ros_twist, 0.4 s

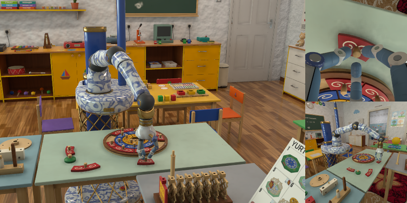R 635 159 787, 0 0 -100, -29 -96 0, 21, tips 0 -17 147, 17 9 147, -17 10 147. Base. Camera 1974 -112 1480, -93 21 -31, 21 98 1

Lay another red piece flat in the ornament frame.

twist: {linear: {x: 0.000, y: 0.003, z: -0.029}, angular: {x: -0.01, y: 0.01, z: -0.02}}
gripper: {position: 0.000}
thumb: {thumb_x: 0.000, thumb_y: 0.019, thumb_z: 0.000}
index: {index_x: -0.015, index_y: -0.008, index_z: 0.000}
middle: {middle_x: 0.014, middle_y: -0.006, middle_z: 0.000}
cmd_vel: {linear: {x: 0.000, y: 0.000}, angular: {z: 0.000}}
